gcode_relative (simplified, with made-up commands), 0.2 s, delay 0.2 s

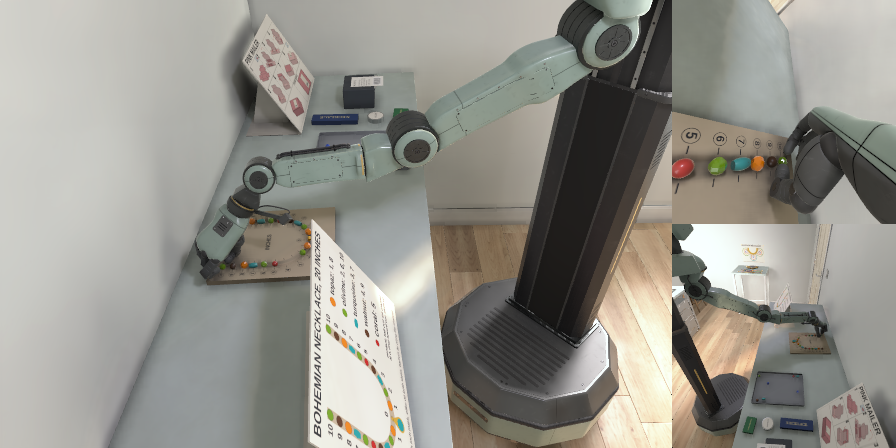R 803 -421 16, 9 -36 -93, 97 24 0, 9, tips 22 36 129, 23 76 131, 8 53 82, -13 49 73. Base. Camera 1071 451 859, -44 -62 -65, -77 63 -8

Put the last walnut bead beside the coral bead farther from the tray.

G91 G1 X0.4 Y0.2 Z4.5 A0.0 B0.0 C0.0 S11.9
M100 (index) 0.0 -1.8 0.6
M100 (middle) 0.0 0.4 1.5
M100 (ring) 0.0 0.4 1.2
